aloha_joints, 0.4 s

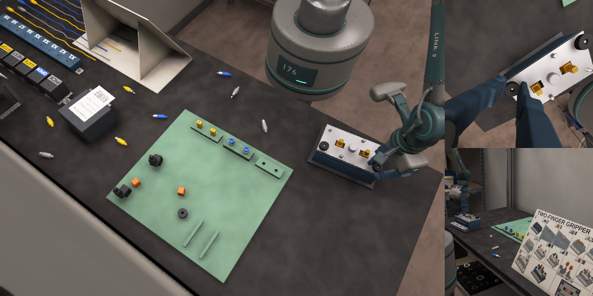R joints -40 38 100 -1 50 -94, 437 340 83, -9 -10 -99, -71 -69 13, 24. Torso joints 220. Base. Camera 948 195 810, -41 -27 -87, -53 85 -1
[-0.702, 0.657, 1.750, -0.016, 0.864, -1.635, 0.27, 0.220, 0.000, 0.000, 0.000]

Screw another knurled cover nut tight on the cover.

[-0.667, 0.637, 1.788, 0.147, 0.804, -0.837, 0.00, 0.220, 0.000, 0.000, 0.000]
